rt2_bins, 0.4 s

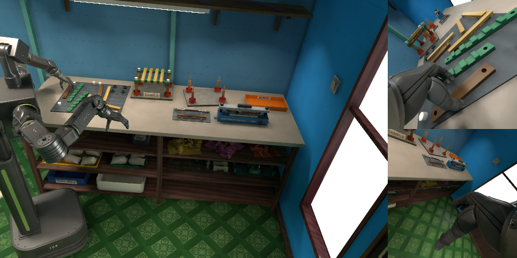R 451 -300 276, 0 0 -100, 100 0 0, 81, tips 13 -10 103, 18 89 104, 3 90 105, -11 90 102, -24 88 86. L 333 624 42, 0 0 -100, -90 44 0, 47, tips 13 -9 105, 18 -69 106, 3 -69 105, -11 -69 103, -23 -72 92. Base. Camera 157 -1503 1184, 43 68 -59, 87 -48 8

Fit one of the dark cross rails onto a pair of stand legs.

0 128 128 128 128 128 128 0 128 128 128 128 128 128 128 128 128 128 128 128 128 128 128 128 128 120 128 128 128 125 128 124 128 128 131 128 128 131 128 128 131 128 128 130 128 128 128 128
